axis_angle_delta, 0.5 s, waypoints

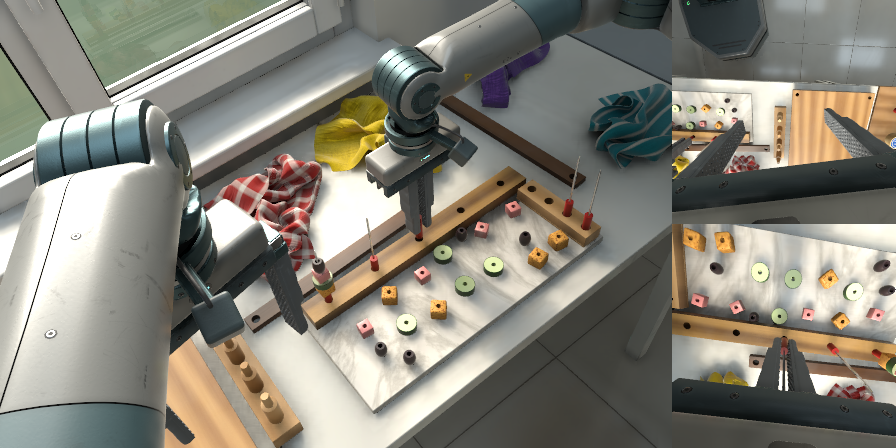R 618 -24 78, 0 0 -100, 18 98 0, 11. L 507 349 301, 0 0 -100, 0 100 0, 128. Camera 219 409 780, 54 -38 -76, -70 -69 -15

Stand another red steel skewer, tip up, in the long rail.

right position: 0.1 0.0 -2.4; gripper: 0.0
left position: 0.0 0.0 0.0
